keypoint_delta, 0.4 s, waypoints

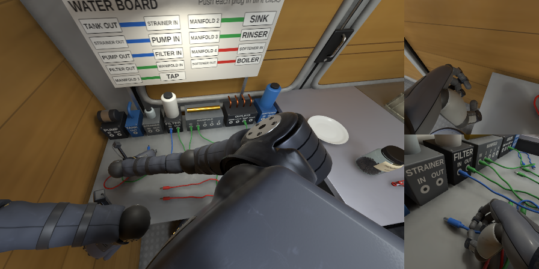R -297 689 354, -22 87 45, 89 -1 46, 0, tips 18 37 107, 19 52 108, 7 45 63, -10 43 56, -22 42 51. L -311 541 10, -38 87 33, 65 0 76, 14, tips 18 -26 106, 17 -67 107, 6 -44 75, -10 -40 66, -21 -39 60. Base. Head -49 54. Camera 702, 0 81 58, 100 0 0

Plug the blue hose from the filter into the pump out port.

R493513512501500501502500500t502516491i503486490m500500501r500500500l501499500 L500500500t500500500i500500500m500500500r500500500l500500500 B500500500
